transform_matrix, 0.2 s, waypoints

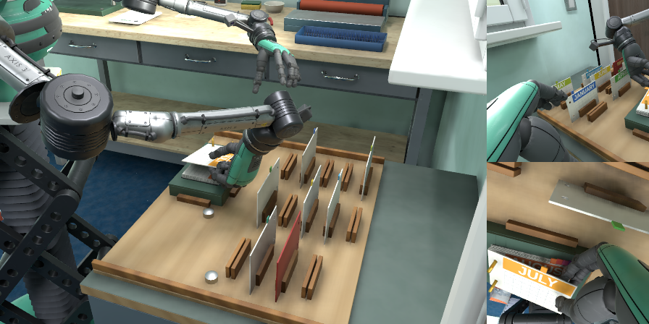R 435 -152 85, -71 65 -27, 11 -28 -95, 12, tips 14 34 124, 23 62 125, 6 60 126, -10 42 58, -22 40 53. L 573 129 137, -14 -61 -78, -55 71 -45, 96, tips 15 12 123, 21 -106 124, 4 -106 125, -13 -107 122, -28 -104 102. Base. Camera 446 -974 580, 5 86 -52, 100 -6 0
right matrix: 0.692 0.109 -0.714 0.435 0.711 -0.278 0.647 -0.152 -0.128 -0.954 -0.269 0.085; gripper: 0.012; thumb: 0.014 0.034 0.124; index: 0.023 0.062 0.125; middle: 0.006 0.060 0.126; ring: -0.010 0.042 0.058; little: -0.022 0.040 0.053
left matrix: -0.825 -0.546 -0.142 0.573 -0.363 0.706 -0.608 0.129 0.433 -0.451 -0.781 0.137; gripper: 0.096; thumb: 0.015 0.012 0.123; index: 0.021 -0.106 0.124; middle: 0.004 -0.106 0.125; ring: -0.013 -0.107 0.122; little: -0.028 -0.104 0.102
base: 0.000 0.000 0.000

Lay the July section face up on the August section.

right gripper: 0.015; thumb: 0.015 0.032 0.124; index: 0.023 0.063 0.125; middle: 0.006 0.062 0.126; ring: -0.010 0.041 0.062; little: -0.022 0.039 0.056
left matrix: -0.826 -0.546 -0.142 0.573 -0.363 0.706 -0.608 0.129 0.432 -0.451 -0.781 0.137
